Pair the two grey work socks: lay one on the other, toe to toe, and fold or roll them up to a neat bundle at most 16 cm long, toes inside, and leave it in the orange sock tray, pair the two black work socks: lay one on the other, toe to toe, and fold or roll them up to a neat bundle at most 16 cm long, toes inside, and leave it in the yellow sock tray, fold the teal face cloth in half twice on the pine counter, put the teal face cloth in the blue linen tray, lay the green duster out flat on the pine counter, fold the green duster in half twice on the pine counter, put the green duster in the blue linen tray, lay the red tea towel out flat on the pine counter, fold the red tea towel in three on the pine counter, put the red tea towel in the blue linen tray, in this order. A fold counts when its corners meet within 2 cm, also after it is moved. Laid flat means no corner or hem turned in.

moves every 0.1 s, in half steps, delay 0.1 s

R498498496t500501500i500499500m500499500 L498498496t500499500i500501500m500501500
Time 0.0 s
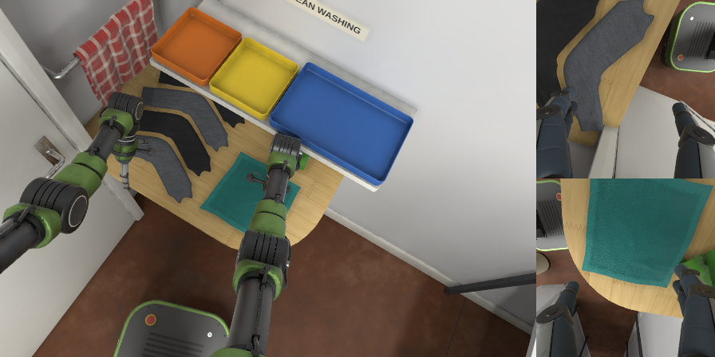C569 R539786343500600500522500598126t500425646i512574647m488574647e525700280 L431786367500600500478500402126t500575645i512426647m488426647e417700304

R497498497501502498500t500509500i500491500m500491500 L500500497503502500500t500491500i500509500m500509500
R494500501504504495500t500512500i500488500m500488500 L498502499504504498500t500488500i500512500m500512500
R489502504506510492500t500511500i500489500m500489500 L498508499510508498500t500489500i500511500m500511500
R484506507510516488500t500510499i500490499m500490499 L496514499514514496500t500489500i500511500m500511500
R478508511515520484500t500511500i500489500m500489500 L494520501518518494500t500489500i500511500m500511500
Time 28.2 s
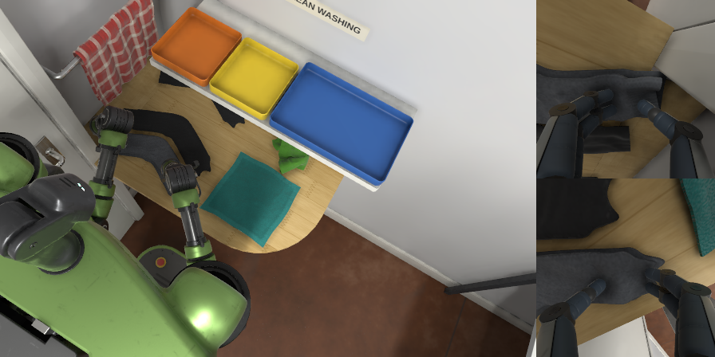C569 R462817361500600500555500416054t500463645i512535646m488535647e497786267 L404815400499599512402497520031t500525645i512474646m488480646e404786310

L507480503506502508500i500493500
L510480503506502508500t500503500
L510482503506504508500
L510484503506504508500
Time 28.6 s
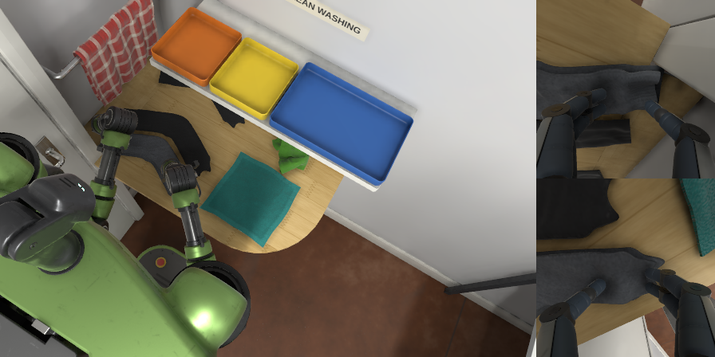C569 R462817361500600500555500416054t500463645i512535646m488535647e497786267 L405812401495599516403492521053t500535646i512465647m488466647e404786310

L509488502505502507500
L507490501503502505500
hold
hold
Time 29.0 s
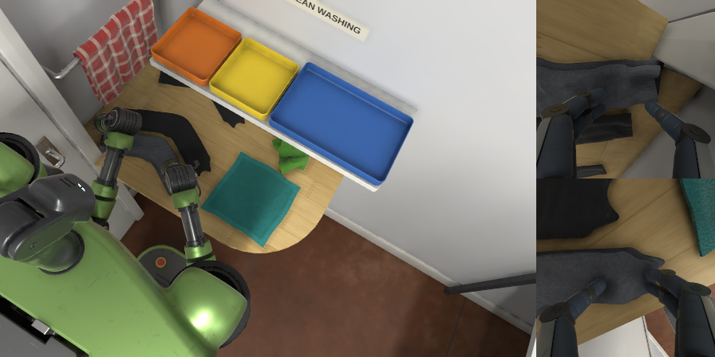C569 R462817361500600500555500416054t500463645i512535646m488535647e497786267 L406810402492598518403488522053t500536646i512465647m488465647e404786310

L501498498502500501500
hold
hold
hold
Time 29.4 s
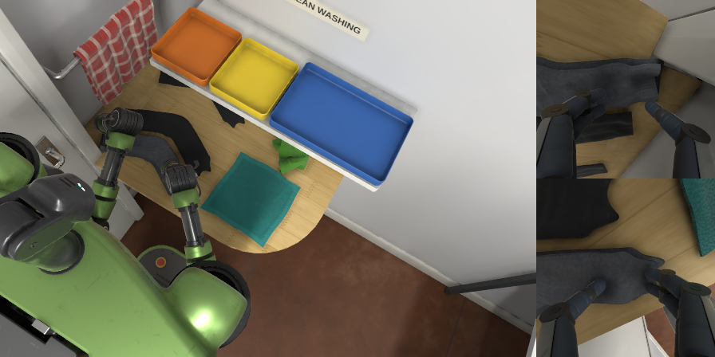C569 R462817361500600500555500416054t500463645i512535646m488535647e497786267 L406810402491598519403487522053t500536646i512465647m488465647e404786310

L501496496500502500500
R500498497 L502494494
R501494496 L503490490500506500500
R501492496 L504486488499508502500
R501490496 L507482485499512502500
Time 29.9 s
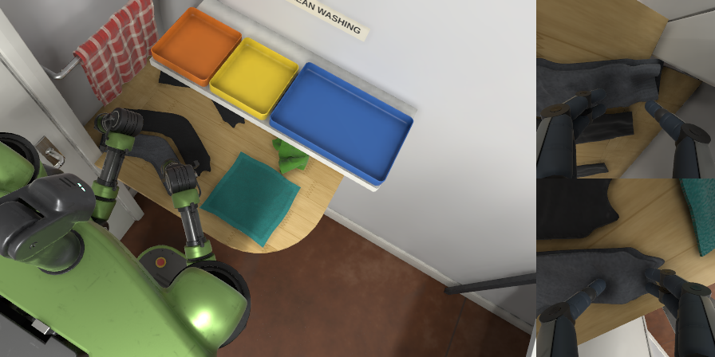C569 R462817361500600500555500416054t500463645i512535646m488535647e497786267 L407809401491598519404487523053t500536646i512465647m488465647e404786309

R503490497 L508480484499514504500
R503492497 L508480481499514502500
R504496495502500501500 L509480479499516502500
R502498494 L508482478497516500500
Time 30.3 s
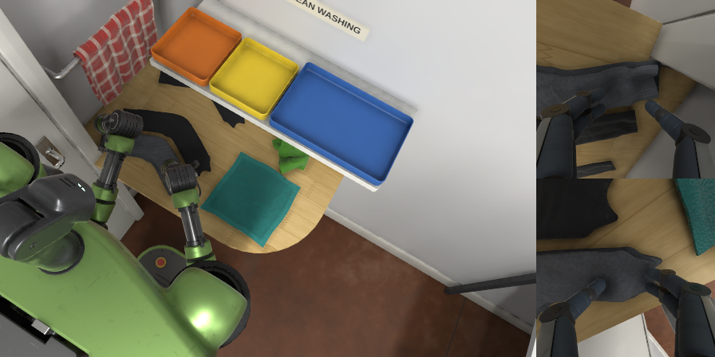C569 R462816361500600500555500416054t500464645i512535646m488535647e497786267 L408806399491598519406486530053t500536646i512465647m488465647e403786308

R503500493 L508482478497516500500
R503498493503500503500 L508482478497516500500
R505498491 L506482477498516499500
R505498491503500503500 L507482475498516499500
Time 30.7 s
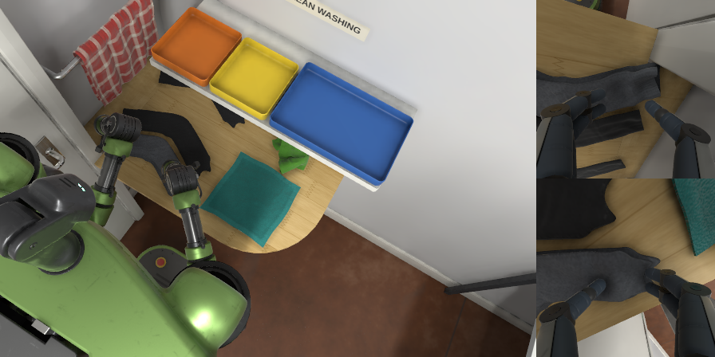C569 R463815360499600501555501416054t500464645i512535646m488535647e497786266 L409804396492598518409486538053t500536646i512465647m488465647e402786305

R505500491 L507482475498514499500
R505500491503500503500 L506484474497514500500
R503502493 L505484475497516500500
R502502494 L502482476497516500500
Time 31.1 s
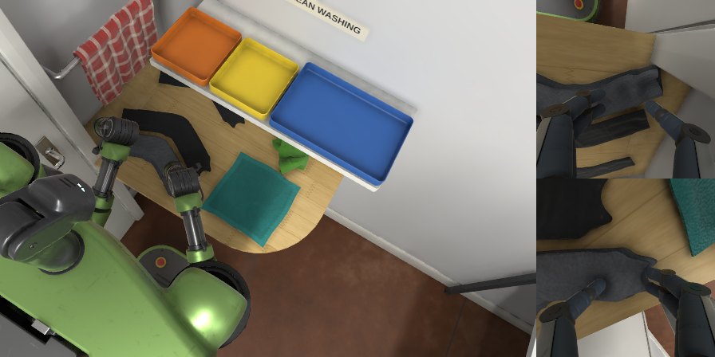C569 R463815359498600502555503416054t500464645i512535646m488535647e498786264 L410801393494598517412487545053t500536646i512465647m488465647e401786302

R502504494503500500500 L500480477500518500500
R501508496 L499482479500518500500
R501512496 L500484482500518500500
R500512497 L500486484500514500500
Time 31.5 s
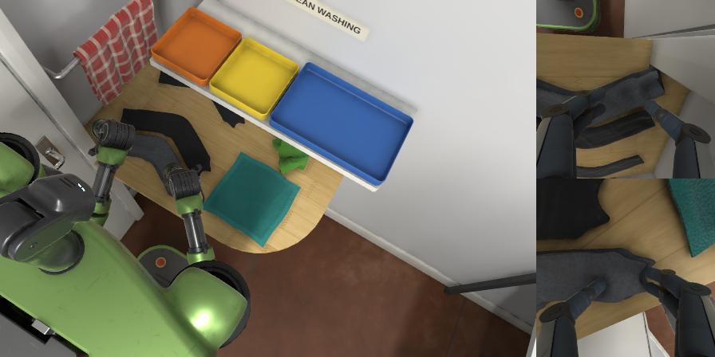C569 R464816358498600503555504416054t500464645i512535646m488535647e498786262 L410798389496598517417487555053t500536646i512465647m488465647e399785298

R501510498 L500490487500512500500
R501506498
L499496494
hold
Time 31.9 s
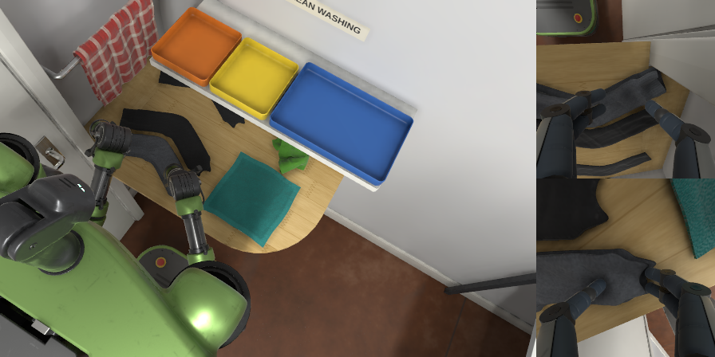C569 R464818358498600504555504417054t500464645i512535646m488535646e498786262 L410797387497598517421487560053t500536646i512465647m488465647e399785296

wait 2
Rt500502500i500498500m500498500
R498504499t500508499i500494499m500494499
R497504500t500502500i500499500m500499500
R496504502t500513498i500490499m500490499
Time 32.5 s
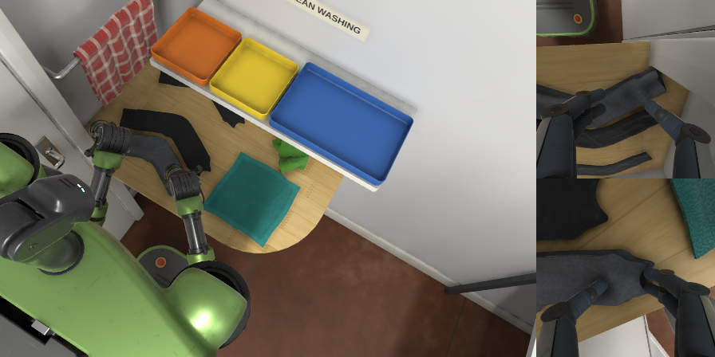C569 R464818358498600504555504416047t500467645i512532646m488532646e498786262 L410797387497598517421487560053t500536646i512465647m488465647e399785296

R497502503t500524493i500481496m500481496
R497502503t500531488i500475493m500475493
R497500503t500524490i500479494m500479494
R497498503t500510498i500488498m500488498
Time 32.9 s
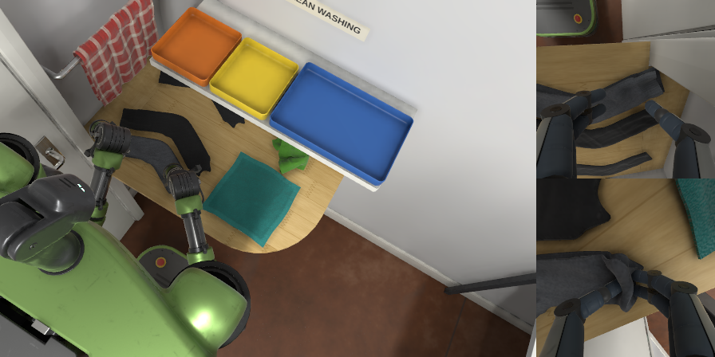C569 R463818359498600504555504416000t500494636i512511641m488511641e498786263 L410797387497598517421487560053t500536646i512465647m488465647e399785296

R496498502t500500503i500497501m500496501
R496498502t500498504i500499502m500499502
R495500503t500495503i500502501m500502501
Rt500491504i500505502m500505502
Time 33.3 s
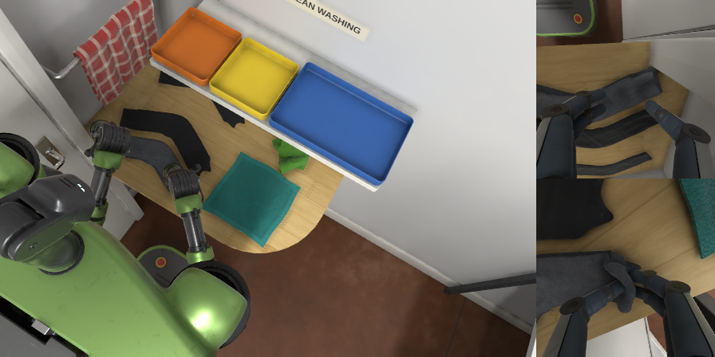C569 R463818360498600504555504416002t500491641i512511644m488511644e498786263 L410797387497598517421487560053t500536646i512465647m488465647e399785296

R497500503t500489505i500508503m500508503
R497500503t500492504i500505502m500505502
R497500503t500494503i500503502m500503502
R497502503t500499502i500499501m500499501
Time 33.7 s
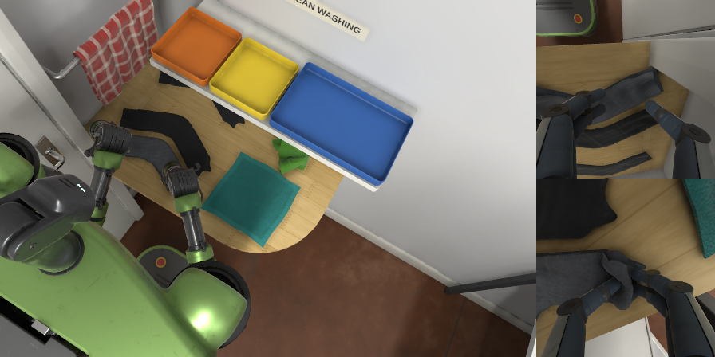C569 R462818361498600504555504416016t500484645i512517646m488517646e498786264 L410797387497598517421487560053t500536646i512465647m488465647e399785296

R497502503t500506498i500495498m500495498
R497504503t500516493i500487495m500487495
R497504503t500525486i500479491m500479491
Rt500523486i500481491m500481491
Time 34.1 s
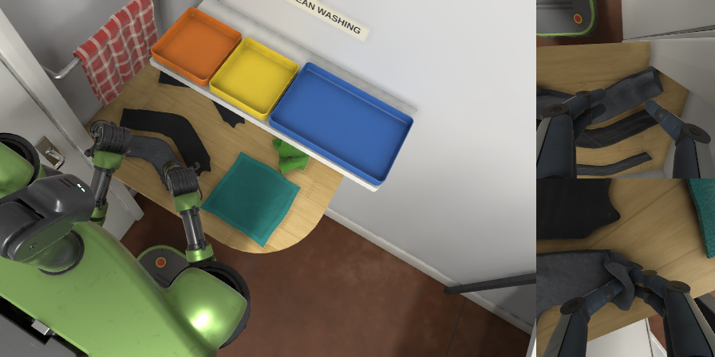C569 R462818361498600504555504417000t500493641i512509643m488509644e497786265 L410797387497598517421487560053t500536646i512465647m488465647e399785296

R496498502t500519489i500483493m500483493
R496498502
Rm500483492
Rt500520489i500484492
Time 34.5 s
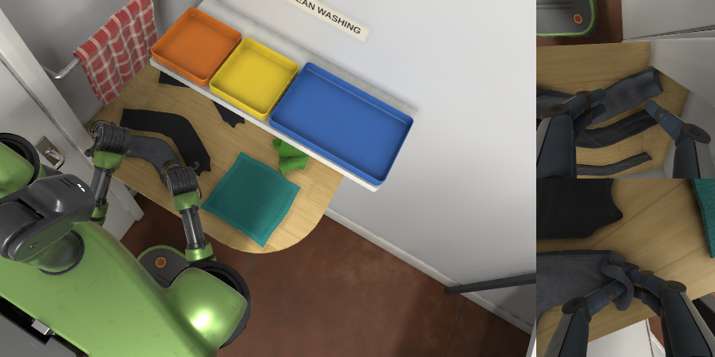C569 R461818362498600504555504417000t500494641i512507644m488508644e497786266 L410797387497598517421487560053t500536646i512465647m488465647e399785296

Rm500483492
hold
Ri500483491
Rm500482491
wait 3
R500496497
R500490497
R500484497
R501478498
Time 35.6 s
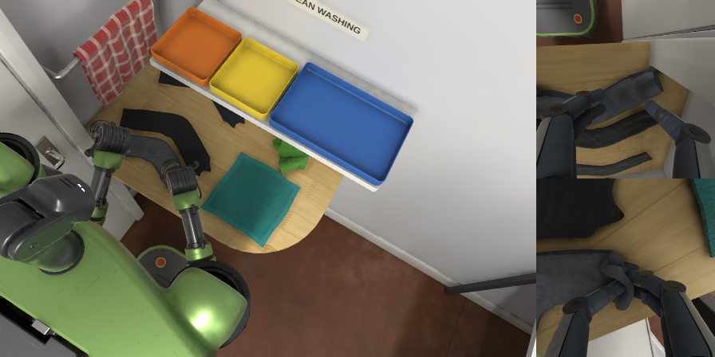C569 R461818362498600504555504416000t500494641i512507644m488508644e497786266 L410797387497598517421487560053t500536646i512465647m488465647e399785296

R501470498
R500466500
R498462499
R498462499
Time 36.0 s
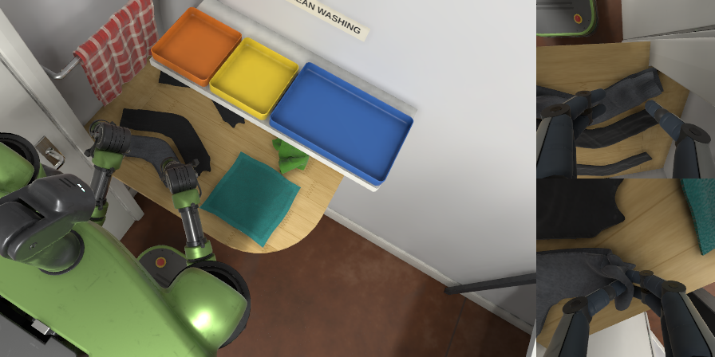C569 R461813362498600504555504417000t500494641i512507644m488508644e497786267 L410797387497598517421487560053t500536646i512465647m488465647e399785296

R497462500
R497462500
R499464502
R499468502
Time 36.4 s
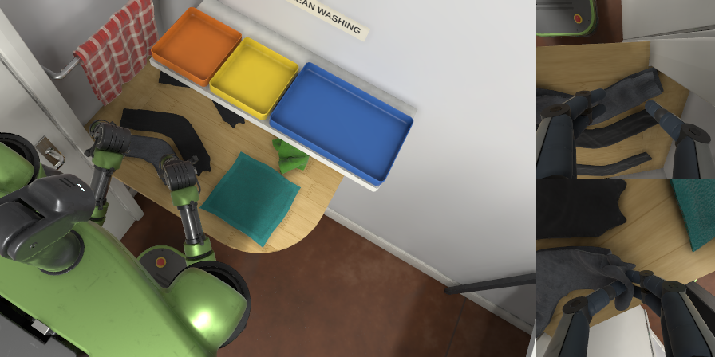C569 R461807363498600504555504417000t500494641i512507644m488508644e496785270 L410797387497598517421487560053t500536646i512465647m488465647e399785296

R499474502
R498482499
R498488499
hold
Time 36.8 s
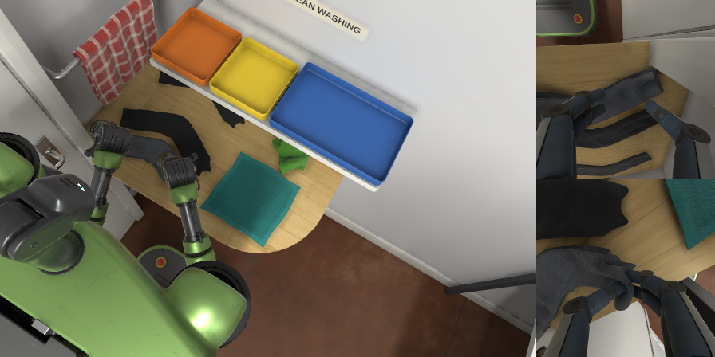C569 R461804363498600504555504417000t500494641i512507644m488508644e495785271 L410797387497598517421487560053t500536646i512465647m488465647e399785296

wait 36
Ri500483492
hold
hold
hold
Rt500521488
R501496498500498500500
R503492500i500483491
R506486499500494500500
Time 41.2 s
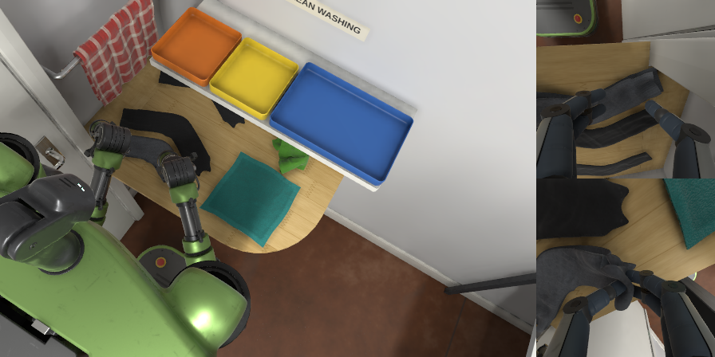C569 R461803363498600504555504417000t500494641i512507644m488508644e495785272 L410797387497598517421487560053t500536646i512465647m488465647e399785296

R507480501498492499500
R508474499497488497500
R510468500495486496500
R513464500495484496500
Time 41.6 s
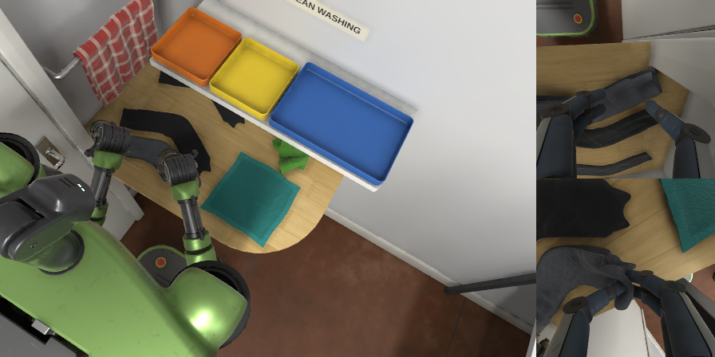C569 R462800363499600503559503419000t500494641i512507644m488508644e495785274 L410797387497598517421487560053t500536646i512465647m488465647e399785296

R514462501496482499500
R516462500497480497500
R516464500498480499500
R514466499498480499500
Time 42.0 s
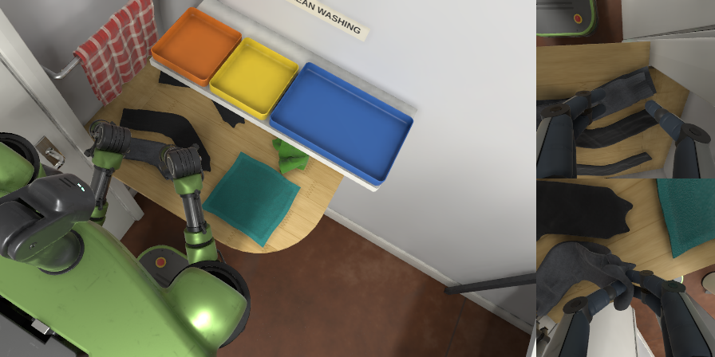C569 R464794364500600500568500426000t500494641i512507644m488508644e494783279 L410797387497598517421487560053t500536646i512465647m488465647e399785296

R514468499500480500500
R513468497500480500500
R511472499500480500500
R510476498500484500500
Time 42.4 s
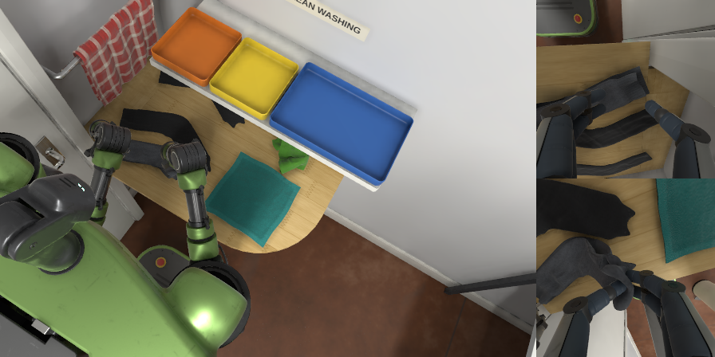C569 R466789364500600500575500434000t500494641i512507644m488508644e494782282 L410797387497598517421487560053t500536646i512465647m488465647e399785296

R510482498500486500500
R507486498500490500500
hold
hold
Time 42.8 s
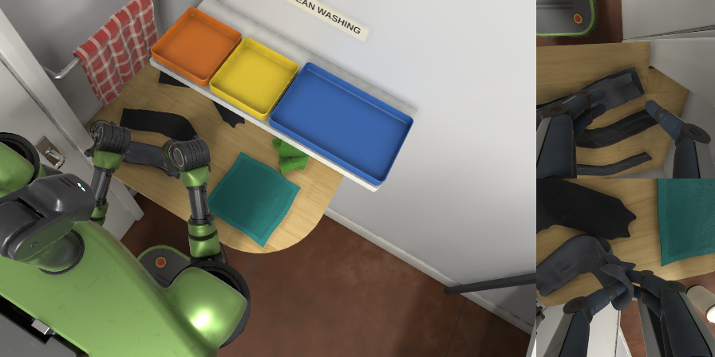C569 R467787364500600500579500439000t500494641i512507644m488508644e495782284 L410797387497598517421487560053t500536646i512465647m488465647e399785296

hold
R500498497
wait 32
R500500497 L500496497
Re501494496 L500492497e500494503
Re502488491 L500484497e500486503
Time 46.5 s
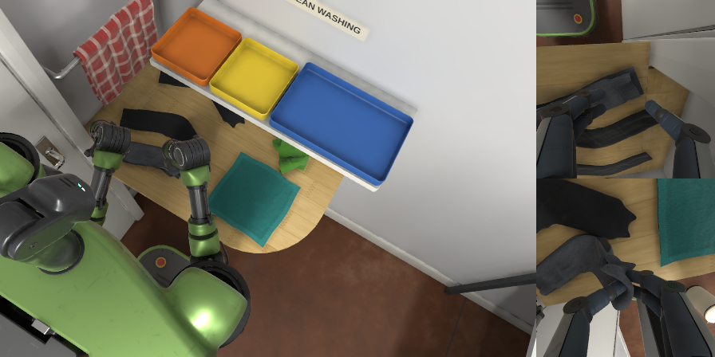C569 R467787364500600500579500439000t500494641i512507644m488508644e495782284 L410797387497598517421487560053t500536646i512465647m488465647e399785296

Re503480487 L501476498e500478503
Re504474483 L501468498e502468501
Re505468478 L501462498e502462501
R501500498e505462475 L500454497e500454500
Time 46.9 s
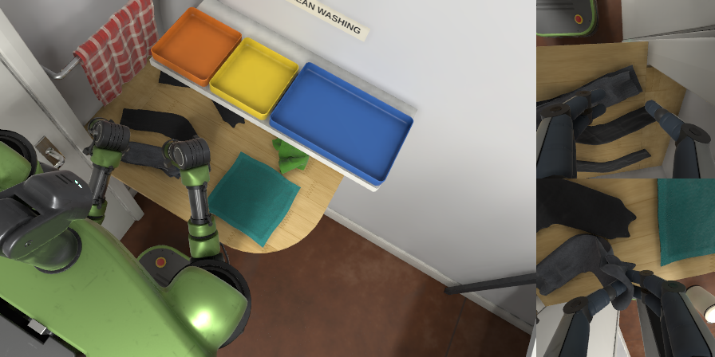C569 R467787364500600500579500439000t500494641i512507644m488508644e495780283 L410793387497598517421487560053t500536646i512465647m488465647e399782296

Re506456474 L500450497e500450500
Re506452474 L500444497e500446500
Re506450474 L500442497e502444501
Re506450474 L500442497e500444503
